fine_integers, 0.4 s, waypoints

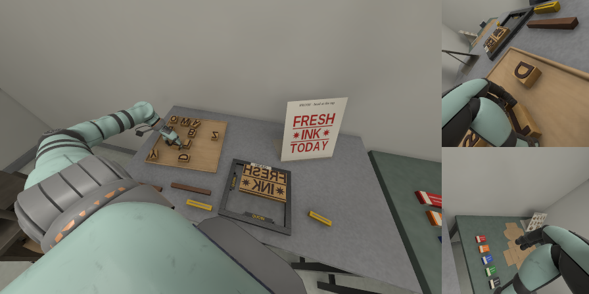R 399 -303 1460, 0 0 -100, 77 -64 0, 81, tips 13 -10 103, 18 89 104, 3 90 105. L 305 506 906, 0 0 -100, -32 95 0, 37, tips 12 -5 104, 13 -73 105, 5 -36 62. Base. Head 35 50. Camera 72 46 1473, 50 37 -78, 58 -81 -2
39853,-30268,145972,-28458,-13248,23,8060,1261,-1033,10330,1782,8898,10428,339,8962,10528,30541,50644,90631,5046,-30970,-15,3702,1247,-524,10434,1279,-7344,10540,546,-3627,6202,0,0,0,6188,8735

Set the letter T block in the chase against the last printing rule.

39847,-30252,145977,-28452,-13245,19,8060,1258,-1031,10331,1785,8895,10429,337,8960,10529,30493,50622,90712,5047,-30969,-14,2966,1247,-1024,10434,1280,-6844,10540,542,-3648,6177,0,-1,-1,6178,8723
